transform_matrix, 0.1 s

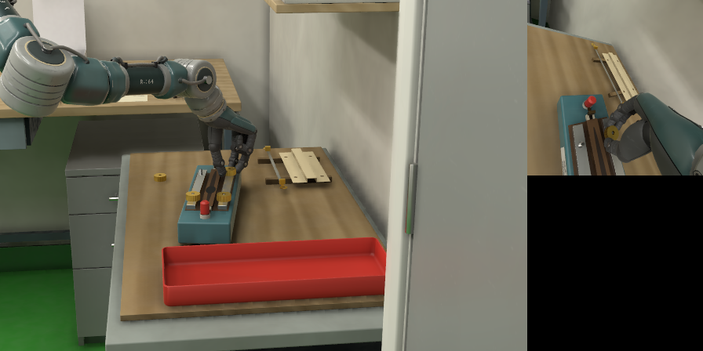R 528 -152 81, 1 -1 -100, 78 62 0, 17, tips 15 28 124, 24 58 126, 7 61 125, -10 42 56, -22 41 51. Base. Camera 415 -1785 623, 10 94 -32, 99 -11 0
matrix: -0.623 0.783 0.008 0.528 0.782 0.623 -0.014 -0.152 -0.016 -0.002 -1.000 0.081; gripper: 0.017; thumb: 0.015 0.028 0.124; index: 0.024 0.058 0.126; middle: 0.007 0.061 0.125; ring: -0.010 0.042 0.056; little: -0.022 0.041 0.051
base: 0.000 0.000 0.000

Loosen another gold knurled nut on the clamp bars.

matrix: -0.848 0.530 0.004 0.528 0.530 0.848 -0.005 -0.154 -0.006 -0.002 -1.000 0.081; gripper: 0.002; thumb: 0.016 0.045 0.120; index: 0.022 0.049 0.122; middle: 0.006 0.053 0.122; ring: -0.010 0.041 0.057; little: -0.022 0.042 0.051
